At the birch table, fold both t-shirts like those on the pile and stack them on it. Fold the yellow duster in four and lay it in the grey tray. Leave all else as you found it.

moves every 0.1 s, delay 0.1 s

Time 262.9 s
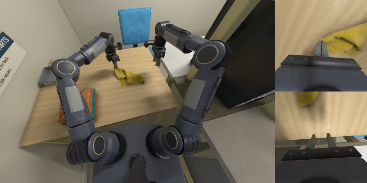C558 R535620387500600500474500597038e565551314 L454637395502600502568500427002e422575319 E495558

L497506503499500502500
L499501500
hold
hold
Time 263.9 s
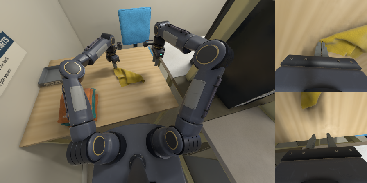C558 R532619385499600500480500598038e564550314 L453640396500600500568500427002e426579322 E495558

R471495482501518504500
R471496483501517504500
R471497482500517504500
R470498482499517503500
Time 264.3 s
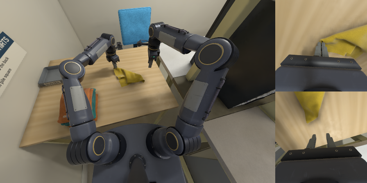C558 R520618378493600502506499600035e561546309 L453640396500600500568500427002e426579322 E495558

R470499482500518504500
R471499483500518504500
R471499482501517503500
R469501482501517503500
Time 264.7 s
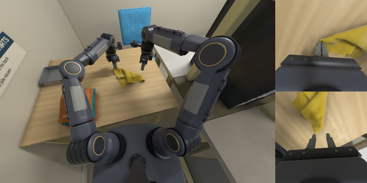C558 R507618371489599504532500595035e558543305 L453640396500600500568500427002e426579322 E495558

R469503483502517503500
R469506483502518503500
R469508483502517503500
R468510483502517503500
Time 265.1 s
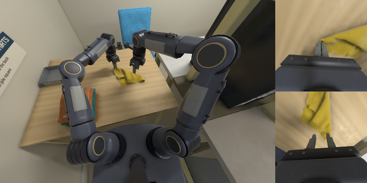C558 R496619365487599509551499586035e554541303 L453640396500600500568500427002e426579322 E495558

R468513483502517503500
R468515483502518503500
R468516483502518503500
R470516484502516502500
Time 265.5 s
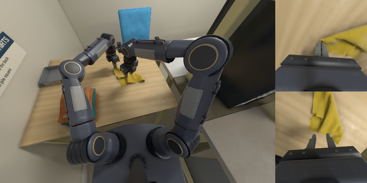C558 R483625358486598515571500570035e546539301 L453640396500600500568500427002e426579322 E495558

R476514486502513502500
R483509491502509502500
R491504495501505501500
hold
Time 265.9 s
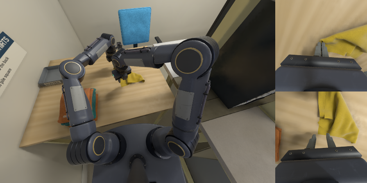C558 R472630353487597520583500556035e537539299 L453640396500600500568500427002e426579322 E495558

hold
hold
hold
R501499499
R502499499
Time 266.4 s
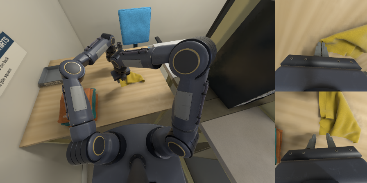C558 R472631352487597520584500554035e536539299 L453640396500600500568500427002e426579322 E495558

hold
hold
hold
R501504500500501500500
R501508500500502500500
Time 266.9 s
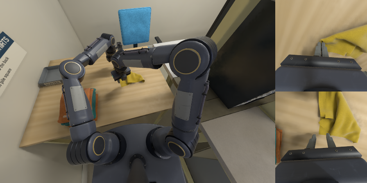C558 R472631352487597520584500554035e537539299 L453640396500600500568500427002e426579322 E495558

R501513500500504500500
R501516500500505500500
R501518500500505500500
R501517500500505500500
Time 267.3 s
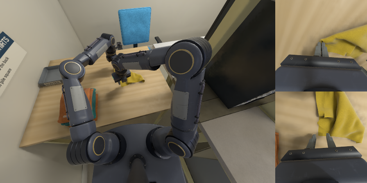C558 R472637353488597521587500549035e535540300 L453640396500600500568500427002e426579322 E495558

R500518499
R500517499500502500500
R500514499
R500509499
